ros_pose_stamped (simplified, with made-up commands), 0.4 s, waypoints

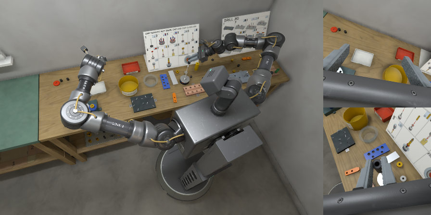R 551 -203 258, 38 66 -64, 87 -50 0, 18. L 651 418 409, 76 0 -65, 0 -100 -1, 108. Base. Camera -172 424 1244, 41 -24 -88, -44 -90 4
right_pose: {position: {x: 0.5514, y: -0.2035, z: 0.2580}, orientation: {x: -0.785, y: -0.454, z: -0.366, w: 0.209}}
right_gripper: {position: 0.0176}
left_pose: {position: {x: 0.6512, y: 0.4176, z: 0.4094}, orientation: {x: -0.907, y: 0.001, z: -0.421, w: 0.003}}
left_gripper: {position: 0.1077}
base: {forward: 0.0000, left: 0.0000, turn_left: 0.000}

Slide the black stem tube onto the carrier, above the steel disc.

right_pose: {position: {x: 0.5519, y: -0.2035, z: 0.2505}, orientation: {x: -0.785, y: -0.454, z: -0.365, w: 0.209}}
right_gripper: {position: 0.0005}
left_pose: {position: {x: 0.6512, y: 0.4177, z: 0.4093}, orientation: {x: -0.907, y: 0.000, z: -0.421, w: 0.002}}
